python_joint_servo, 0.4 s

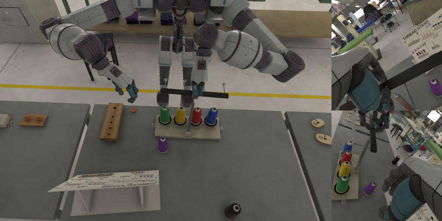R joints 79 67 -45 122 94 -73 -10, 585 -233 1123, -1 1 -100, 50 87 0, 36, tips 21 30 153, 34 86 155, 9 86 154. L joints 88 42 -59 140 41 -107 75, 570 74 1126, 15 0 -99, -99 1 -15, 7, tips 24 -39 133, 27 -76 135, 9 -56 78. Torso joints 490. Base. Camera 1183 -31 1850, -58 -2 -81, -5 100 0
right.servo_j([1.383, 1.163, -0.787, 2.123, 1.643, -1.266, -0.179])
right.gripper.move(0.036)
right.move_thumb(0.021, 0.030, 0.153)
right.move_index(0.034, 0.086, 0.155)
right.move_middle(0.009, 0.086, 0.154)
left.servo_j([1.534, 0.728, -1.038, 2.438, 0.712, -1.871, 1.315])
left.gripper.move(0.007)
left.move_thumb(0.024, -0.039, 0.133)
left.move_index(0.027, -0.076, 0.135)
left.move_middle(0.009, -0.056, 0.078)
torso.move(0.490)
base.move(0.000, 0.000, 0.000)

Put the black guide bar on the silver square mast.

right.servo_j([1.380, 1.163, -0.788, 2.122, 1.641, -1.264, -0.180])
right.move_thumb(0.022, 0.030, 0.153)
left.servo_j([1.550, 0.738, -1.114, 2.407, 0.723, -1.856, 1.390])
left.gripper.move(0.000)
left.move_thumb(0.025, -0.047, 0.130)
left.move_index(0.028, -0.069, 0.132)
torso.move(0.491)
